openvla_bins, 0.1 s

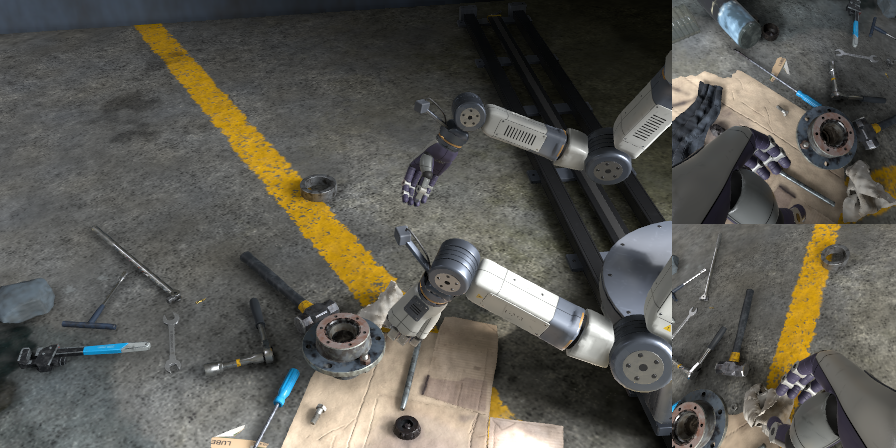R 172 -59 1756, -30 94 -16, -38 3 92, 28, tips 16 30 123, 21 70 125, 4 76 125, -12 77 122, -27 79 109. L 137 161 1474, 15 14 98, 69 -72 0, 44, tips 15 -17 124, 21 -76 125, 4 -76 125, -12 -77 122, -28 -79 110. Base. Camera 1250, -5 -82 -57

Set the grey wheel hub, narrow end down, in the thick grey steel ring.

122 132 123 115 141 136 115 128 126 128 128 129 128 128 128 128 128 128 128 128 128 128 119 129 127 138 120 113 116 128 128 128 128 128 128 128 128 128 128 128 128 128 128 128 128 128 128
